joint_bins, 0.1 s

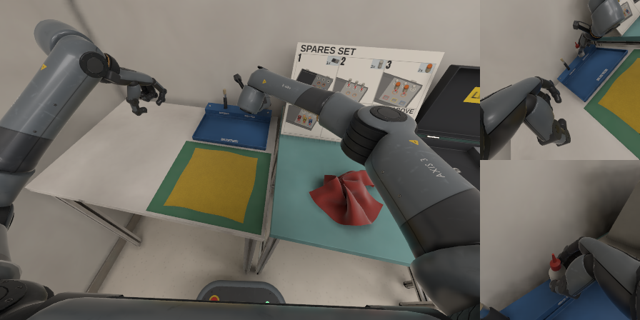R joints 82 25 -74 50 -147 60 -46, 810 -29 829, 61 35 -71, 51 -86 1, 29, tips 17 23 123, 26 69 124, 6 69 125, -14 42 57. L joints 33 63 -9 113 71 -84 12, 589 290 944, 0 0 -100, -91 42 1, 20, tips 17 -21 108, 26 -71 109, 6 -44 75, -13 -40 67. Torso joints 507. Base. Head 2 50. Camera 127 3 1257, 64 2 -77, 3 -100 0

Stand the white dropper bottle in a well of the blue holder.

128 127 128 127 127 127 128 38 128 128 128 128 128 128 128 128 128 128 128 128 128 128 128 128 128 128 128 53 128 128 128 128 128 128 128 128 128 128 128 128 128 128 128 128 128 128
